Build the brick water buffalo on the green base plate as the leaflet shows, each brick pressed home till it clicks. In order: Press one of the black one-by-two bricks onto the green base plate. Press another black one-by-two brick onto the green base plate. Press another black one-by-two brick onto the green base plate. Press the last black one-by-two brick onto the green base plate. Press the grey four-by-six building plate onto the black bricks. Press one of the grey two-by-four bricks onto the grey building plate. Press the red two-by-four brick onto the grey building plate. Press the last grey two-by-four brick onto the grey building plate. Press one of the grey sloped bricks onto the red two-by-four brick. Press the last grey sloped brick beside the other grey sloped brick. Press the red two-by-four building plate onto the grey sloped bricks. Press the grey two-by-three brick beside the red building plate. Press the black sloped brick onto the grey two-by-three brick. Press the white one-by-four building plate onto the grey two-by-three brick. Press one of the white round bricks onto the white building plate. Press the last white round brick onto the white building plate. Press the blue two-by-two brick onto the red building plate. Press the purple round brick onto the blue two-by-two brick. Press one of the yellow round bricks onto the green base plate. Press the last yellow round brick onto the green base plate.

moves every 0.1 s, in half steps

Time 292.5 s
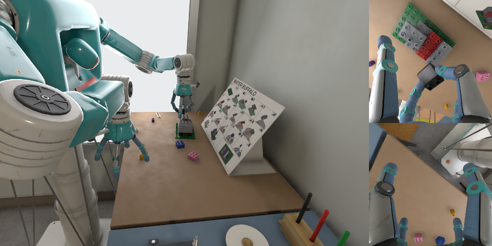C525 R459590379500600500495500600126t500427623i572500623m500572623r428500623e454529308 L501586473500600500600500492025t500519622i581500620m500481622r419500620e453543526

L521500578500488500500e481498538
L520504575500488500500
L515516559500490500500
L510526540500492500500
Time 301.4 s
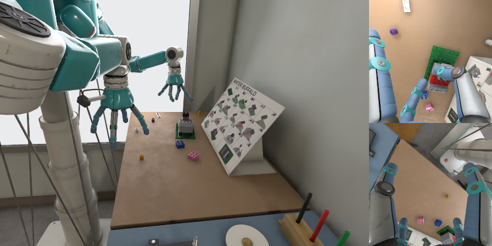C525 R459567379500600500494500600126t500427623i572500623m500572623r428500623e452508308 L492581498504600498547500588019t500516623i593500611m500484623r406500611e423546521

L444542556497446496500t500495498i503500497m500507497r498500498
L445542554499446497500t500490495i501500499m500514492r500500499
L444544556499446497500t500508505i502500498m500489507r498500498
L446544557500448496500i504500496e424520492
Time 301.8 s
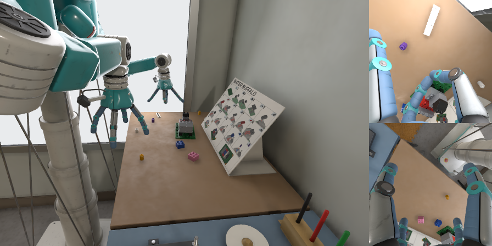C525 R459567379500600500494500600126t500427623i572500623m500572623r428500623e452508308 L478592512507600500502500600004t500510621i591500613m500493619r409500613e406551522

L448544556500452496500r498500498e431516489
L454542554499458497500e441510490
L462538548501468498500
L469536540501476498500r496500497
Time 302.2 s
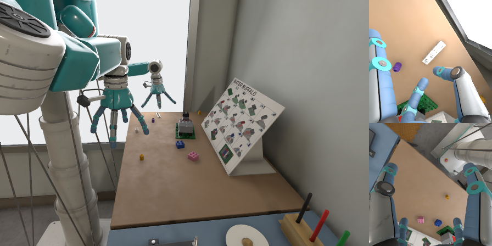C525 R459567379500600500494500600126t500427623i572500623m500572623r428500623e452508308 L469602523509600502474500597016t500515623i592500612m500486623r410500614e393554521

L480532528501484498500
L489526516501490498500
L494514506r497500497
Lr497500497
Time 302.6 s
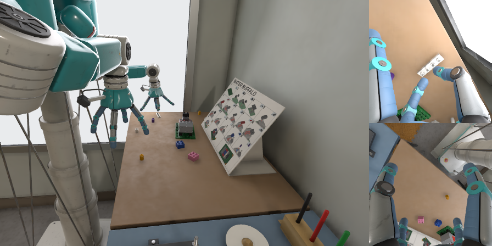C525 R459567379500600500494500600126t500427623i572500623m500572623r428500623e452508308 L467606527510599503467500595016t500515623i592500612m500485623r406500611e389554520

L500498500r497500497
hold
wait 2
L503514499
L505530498499502502500
